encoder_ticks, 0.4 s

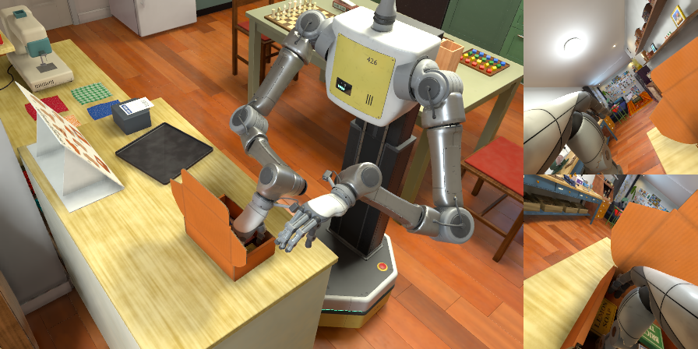R joints 51 8 -62 84 13 -86 74, 660 92 44, 0 0 -100, 100 -1 0, 78, tips 11 4 134, 26 98 135, 7 98 135, -11 44 69. L joints 20 38 -24 125 -4 -65 48, 667 263 242, 62 -1 -79, -79 2 -62, 104, tips 9 10 133, 24 -110 136, 7 -112 135, -11 -113 131. Torso joints 791. Camera 1231 710 1096, -52 -53 -67, -74 68 4
2627,2138,1347,3005,2192,1068,2891,78,11,4,134,26,98,135,7,98,135,-11,44,69,2281,2485,1776,3474,1998,1310,2595,104,9,10,133,24,-110,136,7,-112,135,-11,-113,131,791

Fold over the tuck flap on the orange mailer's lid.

2660,2206,1387,3176,2246,942,2887,63,12,11,134,26,89,135,7,89,135,-11,44,72,2282,2485,1775,3475,1998,1307,2595,104,9,9,133,24,-112,135,6,-113,136,-11,-113,131,790
